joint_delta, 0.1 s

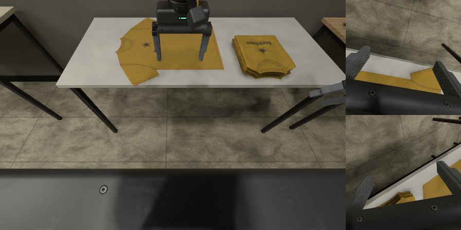R joints 16 101 -16 105 -63 35 113, 398 -517 197, 24 50 -83, -4 86 50, 110. L joints 149 -10 -133 97 -27 52 -156, 457 -22 324, 0 0 -100, 0 100 0, 110. Torso joints 694. Base. Head 0 60. Camera 116 -1 573, 50 0 -87, 0 -100 0

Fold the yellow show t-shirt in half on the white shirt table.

R583412422462517514438500 L500500499499500501499500 B500500500
